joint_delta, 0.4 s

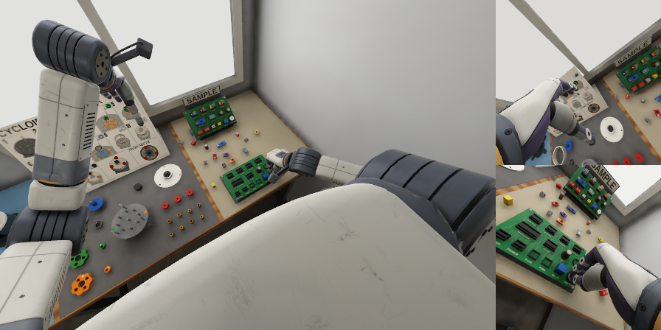R joints -29 50 -8 127 13 -52 41, 360 -312 45, 1 -1 -100, 100 1 1, 0, tips 14 38 125, 23 47 125, 6 47 125, -10 40 61, -22 41 54. L joints 58 4 -39 95 17 -108 42, 607 21 336, 0 0 -100, -100 0 0, 96, tips 15 12 123, 21 -106 124, 4 -106 125, -13 -107 122, -28 -104 102. Torso joints 793. Base. Camera 103 -34 689, 44 -28 -85, -53 -85 0

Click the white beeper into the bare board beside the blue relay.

R486511515521511487506500t502509498i500499499m500499499r500501499l500500500 L501500501502501498500500
